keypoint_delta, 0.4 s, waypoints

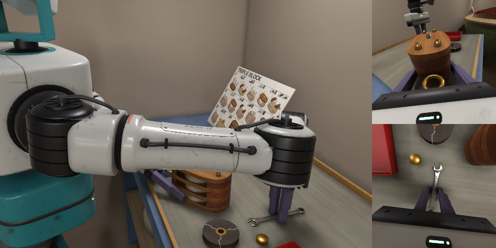R 252 529 666, 0 100 0, -31 0 95, 30. L 24 519 773, 76 31 -57, -60 1 -80, 98. Base. Camera 552, 0 38 93, 100 -1 0

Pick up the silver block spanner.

R500497500491500529509500471 L500500500507500508495501493
